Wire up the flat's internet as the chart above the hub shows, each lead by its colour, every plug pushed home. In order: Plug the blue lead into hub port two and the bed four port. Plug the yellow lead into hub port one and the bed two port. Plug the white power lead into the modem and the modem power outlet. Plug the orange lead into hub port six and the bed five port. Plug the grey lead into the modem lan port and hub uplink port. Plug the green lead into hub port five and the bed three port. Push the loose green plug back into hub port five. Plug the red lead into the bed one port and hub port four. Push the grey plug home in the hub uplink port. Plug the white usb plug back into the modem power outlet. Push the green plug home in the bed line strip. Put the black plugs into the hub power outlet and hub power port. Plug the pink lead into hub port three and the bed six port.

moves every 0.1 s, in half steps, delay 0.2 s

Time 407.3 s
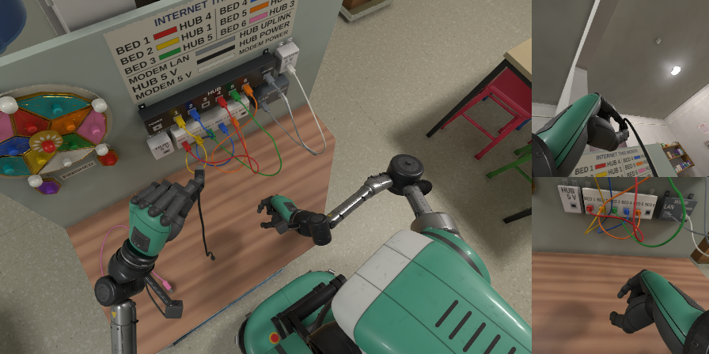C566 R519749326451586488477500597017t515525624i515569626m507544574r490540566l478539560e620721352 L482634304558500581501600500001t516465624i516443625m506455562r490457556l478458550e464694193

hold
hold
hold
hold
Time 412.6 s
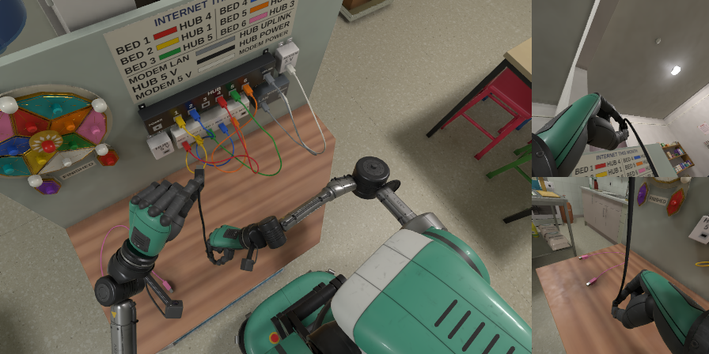C566 R486748294477590462411496544001t516534624i516555625m507545563r490542557l478542551e592716346 L482634304558500581500600500000t515464624i516442625m506455562r490457556l478458550e464694193

Rr499501499 L466580529505486505500
R502498500500498500500 L460596544505484503500
R509488505510492500500 L462606556504482501500
R518474509523486503500 L467610562504482501500e488522530
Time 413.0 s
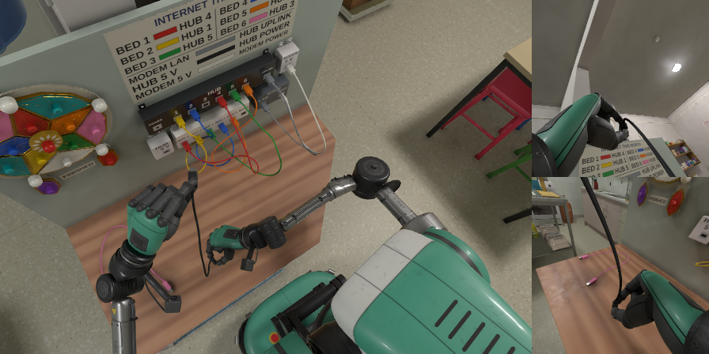C566 R486748294477590462410496544002t516533624i516555626m507545562r489543556l478542551e592716347 L476647309552499586498600503000t515464624i516442625m506455562r490457556l478458550e463696193

R522460515533478503500 L469610561502482502500
R519450519541472504500 L473608561500482502500
R510440527547470503500 L473614561498480500500
R497432535549472505500t501510497e495428507 L475614560498480498500
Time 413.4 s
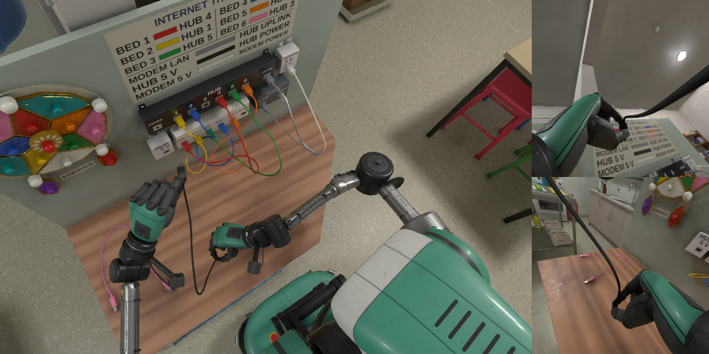C566 R490742297480595476406488532002t516533624i516555626m507545562r489543556l478542551e593708349 L469669321541497591496600505000t515464624i516442625m506455562r490457556l478458550e461702201

R482428543549472505500e492426501 L476614558498480498500t501487496
R471428549549472503500 L478612558496480499500
R460426557551474502500i502490497 L478612558494480499500e502542550
R453428562551476504500t501512496i502488496 L478612558492480499500t502485495i503515494
